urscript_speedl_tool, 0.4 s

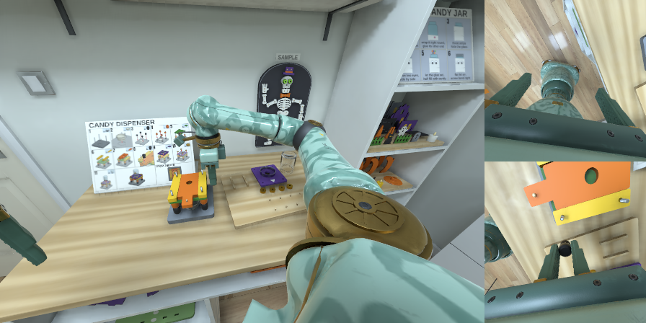R -94 324 417, 1 100 -2, -15 2 99, 21. L -280 194 54, 0 100 0, 51 0 86, 110. Base. Head -60 32. Camera 479, 0 53 85, 100 0 0

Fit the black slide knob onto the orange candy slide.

speedl(in_tool([0.189, -0.037, -0.004, 0.00, 0.00, -0.06]), a=5) # right
rq_move(226) # right
speedl(in_tool([0.000, 0.000, 0.000, 0.00, 0.00, 0.00]), a=5) # left
rq_move(0) # left
set_base([0.000, 0.000, 0.000])
set_head([0.00, 0.00])
